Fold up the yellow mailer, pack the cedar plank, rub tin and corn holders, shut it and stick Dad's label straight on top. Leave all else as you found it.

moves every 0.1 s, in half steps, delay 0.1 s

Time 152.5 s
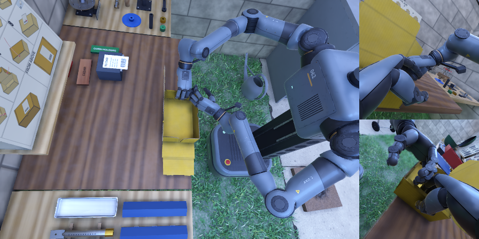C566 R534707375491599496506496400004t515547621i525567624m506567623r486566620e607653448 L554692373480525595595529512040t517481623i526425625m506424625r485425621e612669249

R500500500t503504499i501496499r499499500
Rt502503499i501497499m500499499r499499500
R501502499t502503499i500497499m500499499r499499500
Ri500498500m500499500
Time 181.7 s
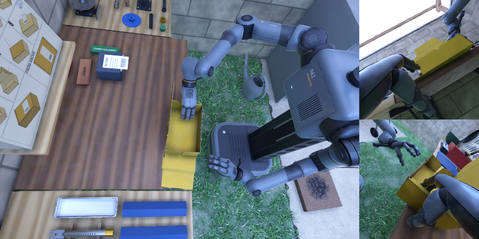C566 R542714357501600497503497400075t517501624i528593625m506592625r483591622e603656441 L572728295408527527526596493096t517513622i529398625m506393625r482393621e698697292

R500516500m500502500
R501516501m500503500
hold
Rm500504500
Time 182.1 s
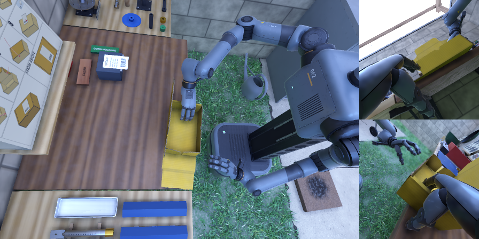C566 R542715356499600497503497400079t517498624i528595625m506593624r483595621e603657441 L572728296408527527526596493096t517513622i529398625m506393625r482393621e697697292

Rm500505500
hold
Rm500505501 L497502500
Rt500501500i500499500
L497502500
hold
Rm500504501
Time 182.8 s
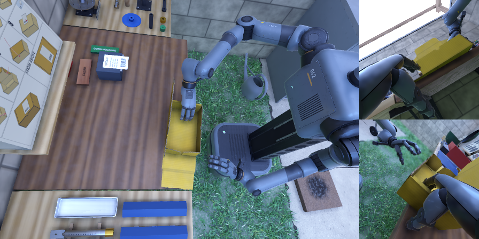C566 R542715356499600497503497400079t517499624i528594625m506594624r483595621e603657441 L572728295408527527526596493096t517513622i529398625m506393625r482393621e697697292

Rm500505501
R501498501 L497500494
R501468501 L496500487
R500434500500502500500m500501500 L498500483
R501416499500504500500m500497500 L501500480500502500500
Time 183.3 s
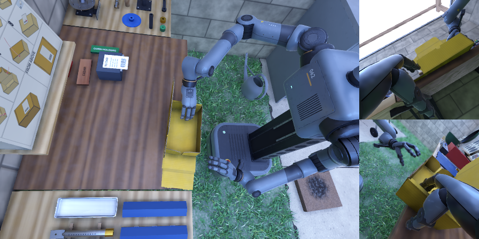C566 R541708357500600497502497400081t517499624i528594625m506599625r483595621e603654442 L572728293408528527527596493096t517513622i529398625m506393625r482393621e697697291

R503416492500508497500t500499500m500496499e491462508 L501498480
R502422476500514494500 L499500482500502500500
R504444452500516494500 L499500482
R506474425500516494500 L501500480
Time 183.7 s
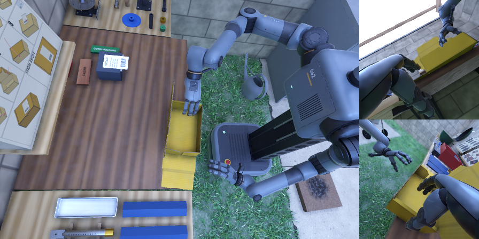C566 R542692351502600497492497400080t517498624i528594625m506595624r483595621e600648442 L572728289408528529526596492096t517513622i529398625m506393625r482393621e696697289

R510494408500516494500 L501500480500502500500
R509498404499516496500t500501500 L498500480
R508510418497512497500 L496500481
R510532441497508497500 L499500482
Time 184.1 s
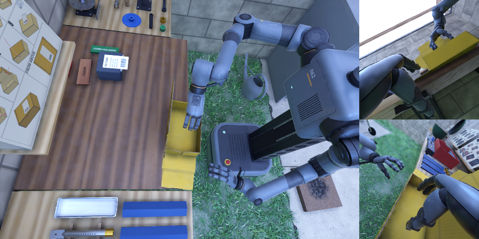C566 R544692331506600497481498402080t517499624i528594625m506595624r483595621e594650431 L571728285409528530527596492096t517513622i529398625m506393625r482393621e695698286

R509550466499506499500e498520480 L500500486500502500500
R509564486e504522493
R509570497
R508572500
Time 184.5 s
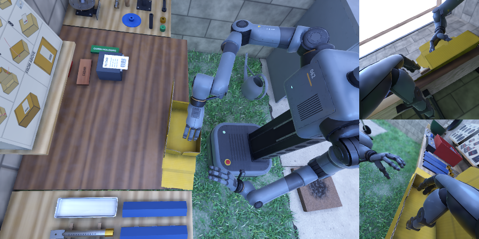C566 R546705327507600496479498402079t517499624i528594625m506595624r483595621e594655427 L571728283409528531526596492096t517513622i529398625m506393625r482393621e695698285

R510554505
R517526509500496500500
R519506512499494501500
R521500513499494501500
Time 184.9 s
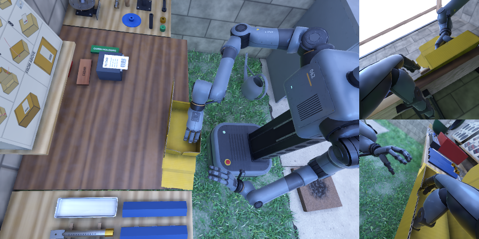C566 R549712328506600496481497402079t517499624i528594625m506595624r483595621e596658429 L571728283409528531527596492096t517513622i529398625m506393625r482393621e695698285

R521498516500494500500
R522500515501494499500
R521500513501494499500
R521500513500494500500
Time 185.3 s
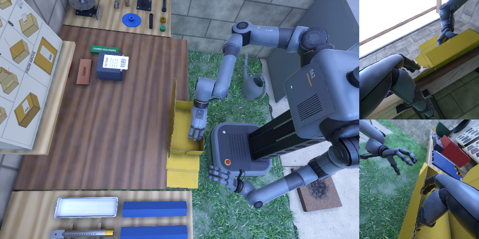C566 R554712331507600497486497401079t517499624i528594625m506595624r483595621e598658433 L571728283409528531526596492096t517513622i529398625m506393625r482393621e695698285

R505498520500494503500
R481498529501492504500
R462498536501490504500
R455498537500490506500
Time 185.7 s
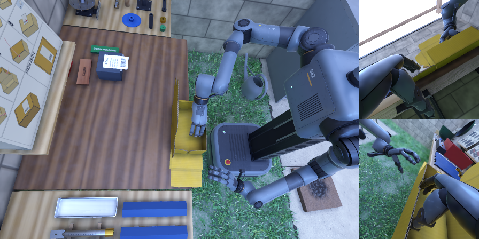C566 R551712337504600497492497400079t517499624i528594625m506595624r483595621e599657436 L571728283409528531526596492096t517513622i529398625m506393625r482393621e695698285

R455498537500490506500
R457500535500492506500
R465506527501494504500
R483516514
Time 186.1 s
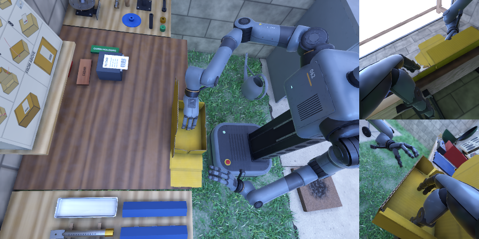C566 R542712345500600497498497400079t517499624i528594625m506595624r483595621e599656435 L571728283409528530526596492096t517513622i529398625m506393625r482393621e695698285

R496522504501498501500
R501524501t500499500
R501520501
R500520503
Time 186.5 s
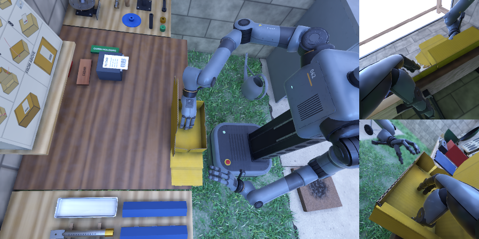C566 R541715345499600498499498400081t517498623i528594625m506595624r483595621e598657434 L572728283409528530526596492096t517513622i529398625m506393625r482393621e695698285

hold
Rt500501500
hold
Rt499502500
hold
Rt499502501
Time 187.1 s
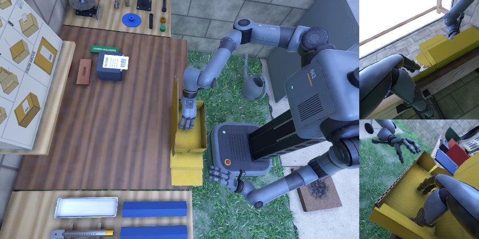C566 R541715345499600500499500400081t517498623i528594625m506595624r483595621e598656434 L572728283409528530526596492096t517513622i529398625m506393625r482393621e695698285

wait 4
Rt499502500
hold
hold
R501520504 L483538497e471512492
R500524503497500500500 L466568493e441522490
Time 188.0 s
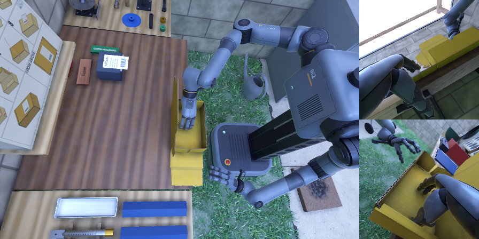C566 R541715345499600500499500400080t517498624i528594625m506595624r483595621e598656434 L571729283409527531526596492096t517513622i529398625m506393625r482393621e692699284

R497526503499500499500 L455552499e441520493
R498526504 L450520508e458514496
R500526506499500499500e503504503 L453498511e470508498
Rt499503500i500501499 L460488510e483504497
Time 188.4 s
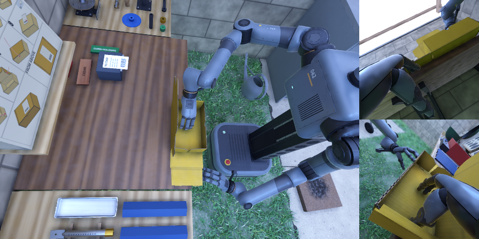C566 R541715345499600500499500400080t517498623i528594625m506595624r483595621e598656434 L563738283409527531526596492096t517513622i529398625m506393625r482393621e683702283

Rm500500501 L476476504499502496500
L493468496497506491500
Rt499504501 L502464493493510484500
L503462494491514479500
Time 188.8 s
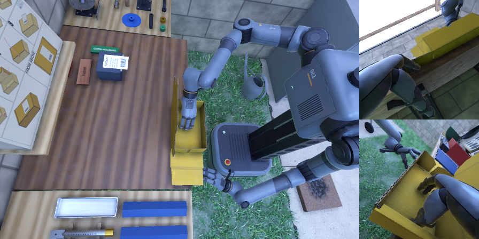C566 R541715345499600500499500400081t517498623i528595624m506595624r483595621e598656434 L559732284411532533530595489096t517513622i529398625m506394625r482393621e685701278

L503462497489516474500
Rm500501502 L503464497488516473500
L501464499488518473500m500498499e512444384
L501466501488516476500e499436383
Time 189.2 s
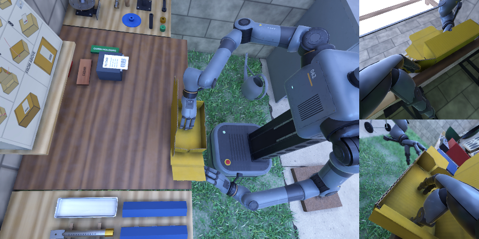C566 R541715345499600500499500400081t517498624i528595624m506595624r483595621e598656434 L561724283423551539546586477096t517513622i529398625m506394625r482393621e691692257

Rt499504500m500501501 L499480501491510484500e495456428
Lm500498500e498484477
Lm500498500
Rt499505501
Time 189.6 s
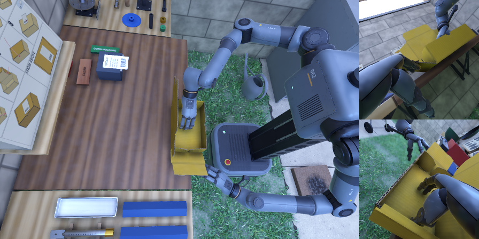C566 R541715345498600499499499400081t517498623i528595624m506595625r483595621e598656434 L562721283431560540552580469096t517513622i529398625m506393624r482393621e690686248

L497500500500500497500t500497501i500501500m500503500r500503500
L496486504492502486500t500492502i499506500m500509500r501509500
L494472508484506474500t500489502i499510500m500512500r501512500
L495468513482508473500t500490501m500512500r501512500
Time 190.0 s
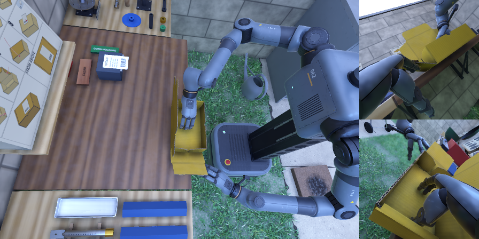C566 R541715345498600500499500400080t517498624i528595624m506595625r483595621e598656434 L562719284436566539557575466091t517508623i528403626m506398625r483399621e686675235

Rm500501500 L495470515485508476500t500489500i499507499m500512500r501512500
L495468524487508477500t500490500i500501499m500506500r501505500
L492468529486508480500t499497500i500502500m500505500r500505500
Rt499506500 L489466527486508483500t499496500i500501500m500503500r500503500
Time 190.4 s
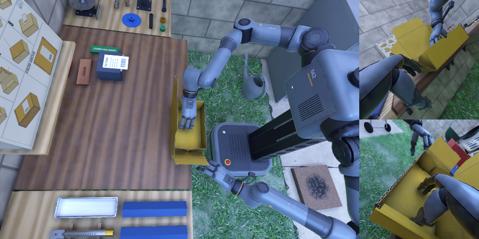C566 R541715345499600500499500400081t517498624i528595624m506595624r483595621e598656434 L563713287451581534567559455067t517495624i527413625m506411625r484411621e664643217

L484462509488518487500t500495500i500503500m500502500
Rm500501501 L478460491490528490500t501485500i500507500m500504500
L474464484495534491500t501475498i499513499m500507499
L471468484497538494500t500502500i500497500m500501500e500532497
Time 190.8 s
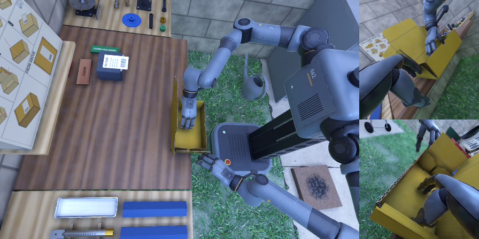C566 R541715345499600500499500400080t517499623i528595624m506596624r483595621e598656434 L561706288462587532566550443058t517490624i527417625m506413625r484413621e655629217

L471474484499538499500i501491500
Rt499505501 L471480484501536501500i501487499
L468482489506536503500i501491499
L469488493508534503500
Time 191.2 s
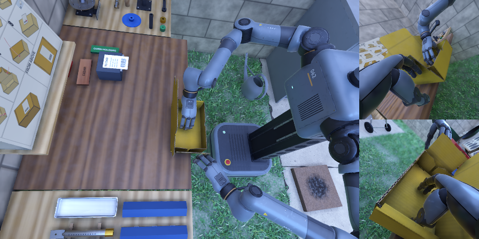C566 R541715345499600500499500400081t517498623i528595624m506595624r483595621e598656434 L555699285475587541545548425060t517491624i527414625m506414625r484414621e652642218

L470490495511534503500
L472492496513534505500
Rt499506501 L473496498514534503500i500499500
L473500501516534502500i500500501
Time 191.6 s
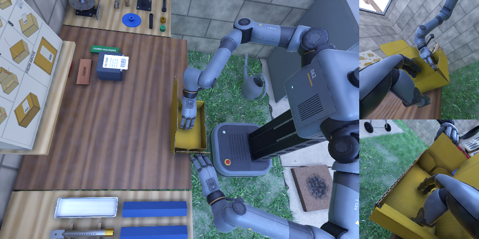C566 R541715345499600500499500400081t517498623i528595624m506595624r483595621e598656434 L550696284483584552525555420063t517492624i527411624m506414625r484414621e645653221

L472502502516532502500i500501500
L474502505516530502500e431524540
Rt498506501 L477502522516522502500i500502500e444518537
Rm500500501 L479500542516512502500i500502500m500499500e464520531
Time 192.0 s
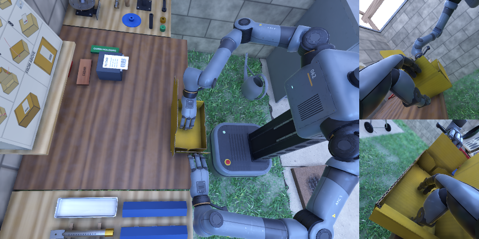C566 R541715345499600500499500400080t517498624i528595624m506595624r483595621e598656434 L545695285497575566502566425062t517492624i527412624m506415625r484414621e627662232

L484502550516504502500e481522523
L489504552514498500500
L493510554511496500500
L496514554510496502500e509538521
